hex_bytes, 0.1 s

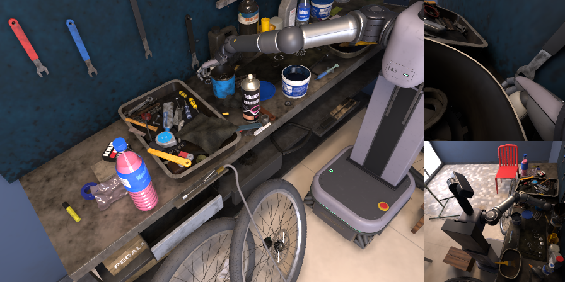R -108 878 1129, -16 93 -34, -91 -1 40, 27, tips 13 12 91, 13 66 91, 5 37 63, -9 34 55. Camera 1683, -7 74 66, 100 10 0

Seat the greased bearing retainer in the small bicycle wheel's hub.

7F77FD80F800800800AC3800800800800800800800800800800800800
